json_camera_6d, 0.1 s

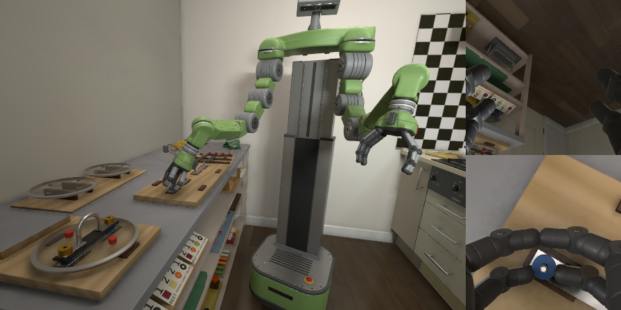R -241 120 824, -52 86 0, -33 -20 92, 0, tips 18 -9 130, 18 4 130, -18 17 130, -18 -16 130. L 422 25 623, -30 95 1, 60 19 -78, 96, tips 18 56 147, 18 -56 147, -18 -56 147, -18 56 147. Base. Camera 344, 3 -98 -22
{"right": {"position": [-0.241, 0.120, 0.824], "rotation": [-0.790, -0.478, -0.385, -0.328, -0.201, 0.923], "gripper": 0.000, "thumb": [0.018, -0.009, 0.130], "index": [0.018, 0.004, 0.130], "middle": [-0.018, 0.017, 0.130], "ring": [-0.018, -0.016, 0.130]}, "left": {"position": [0.422, 0.025, 0.623], "rotation": [0.744, 0.232, 0.627, 0.596, 0.193, -0.779], "gripper": 0.096, "thumb": [0.018, 0.056, 0.147], "index": [0.018, -0.056, 0.147], "middle": [-0.018, -0.056, 0.147], "ring": [-0.018, 0.056, 0.147]}, "base": [0.000, 0.000, 0.000]}

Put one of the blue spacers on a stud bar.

{"right": {"position": [-0.241, 0.126, 0.826], "rotation": [-0.789, -0.478, -0.385, -0.328, -0.201, 0.923], "gripper": 0.000, "thumb": [0.018, -0.010, 0.129], "index": [0.018, 0.005, 0.129], "middle": [-0.018, 0.014, 0.129], "ring": [-0.018, -0.014, 0.129]}, "left": {"position": [0.422, 0.025, 0.623], "rotation": [0.744, 0.232, 0.627, 0.596, 0.194, -0.779], "gripper": 0.097, "thumb": [0.018, 0.056, 0.147], "index": [0.018, -0.057, 0.147], "middle": [-0.018, -0.057, 0.147], "ring": [-0.018, 0.057, 0.147]}, "base": [0.000, 0.000, 0.000]}
